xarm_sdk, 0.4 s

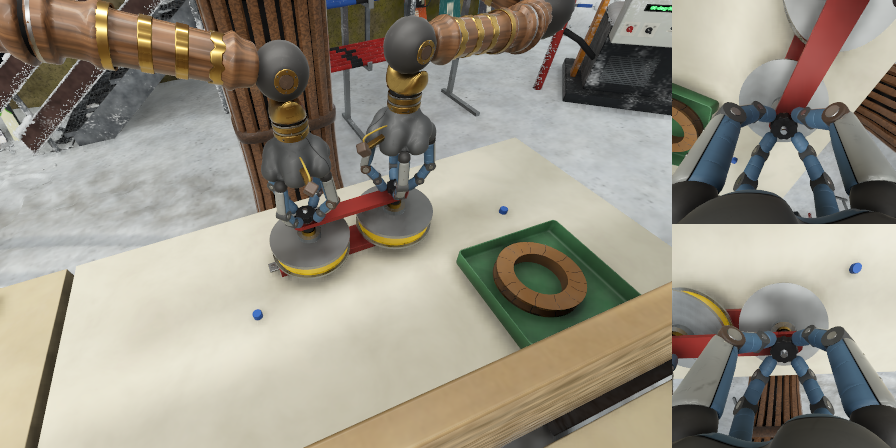R 530 -102 149, 0 0 -100, -74 -67 0, 39, tips 0 -29 179, 30 0 179, 0 29 179, -29 0 179. L 532 108 149, 0 0 -100, -36 -93 0, 38, tips 0 28 180, 29 0 179, 0 -29 179, -29 0 179. Base. Camera 1024 -192 627, -66 21 -73, 36 93 -6
right.set_servo_cartesian([530.2, -101.5, 149.4, 180.0, -0.1, -47.8])
right.set_gripper_position(168)
right.move_thumb(0.0, -29.1, 179.2)
right.move_index(29.5, -0.2, 179.2)
right.move_middle(0.2, 29.2, 179.5)
right.move_ring(-29.4, -0.4, 179.0)
left.set_servo_cartesian([531.6, 108.1, 148.6, 179.8, 0.0, -20.9])
left.set_gripper_position(165)
left.move_thumb(0.0, 28.3, 179.5)
left.move_index(29.4, 0.0, 178.8)
left.move_middle(0.1, -29.2, 179.0)
left.move_ring(-29.2, 0.1, 179.1)
base.move(0.0, 0.0, 0.0)

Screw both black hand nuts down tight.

right.set_servo_cartesian([530.2, -101.2, 149.1, 179.8, -0.1, -49.5])
right.set_gripper_position(88)
right.move_thumb(0.0, -19.0, 174.2)
right.move_index(13.0, 0.0, 170.7)
right.move_middle(-0.1, 13.2, 171.5)
right.move_ring(-13.9, -0.4, 171.0)
left.set_servo_cartesian([531.3, 108.2, 147.9, 180.1, 0.3, -22.7])
left.set_gripper_position(86)
left.move_thumb(0.0, 17.0, 174.0)
left.move_index(14.3, 0.2, 172.1)
left.move_middle(0.3, -13.1, 171.5)
left.move_ring(-13.3, 0.0, 171.5)
base.move(0.1, 0.0, 0.0)
